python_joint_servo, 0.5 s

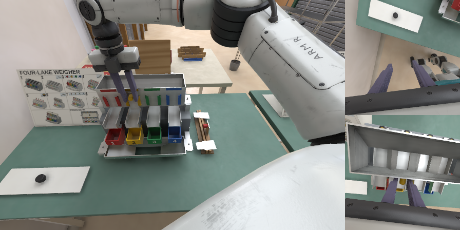R joints 110 8 -109 59 115 -91 73, 551 -74 1054, -3 -6 -100, -43 -90 7, 28. L joints 128 78 -103 125 111 -105 49, 320 335 1091, 0 0 -100, 1 -100 0, 61. Torso joints 392. Base. Head -27 46. Camera 141 -37 1362, 61 -32 -72, -46 -89 0
right.servo_j([1.928, 0.144, -1.909, 1.037, 2.003, -1.585, 1.268])
right.gripper.move(0.028)
left.servo_j([2.235, 1.366, -1.797, 2.186, 1.935, -1.835, 0.862])
left.gripper.move(0.061)
torso.move(0.392)
base.move(0.000, 0.000, 0.000)
head.move(-0.475, 0.808)

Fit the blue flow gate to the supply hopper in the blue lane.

right.servo_j([1.986, 0.145, -1.860, 0.983, 2.015, -1.684, 1.200])
right.gripper.move(0.060)
left.servo_j([2.235, 1.365, -1.796, 2.187, 1.935, -1.835, 0.863])
